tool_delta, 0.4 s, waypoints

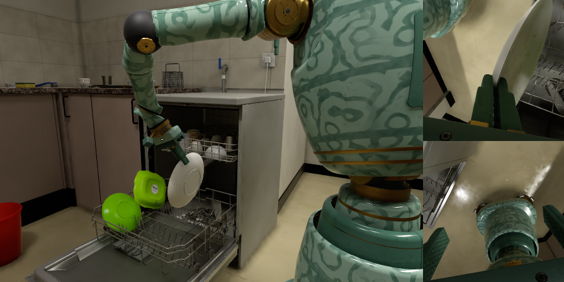R 312 -128 1070, 0 100 -1, 98 0 21, 110. L -93 254 850, 52 85 9, -66 34 67, 3. Camera 743, 0 21 98, 100 0 0

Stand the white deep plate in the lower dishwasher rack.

R501500593500500500500 L538530579500500500497
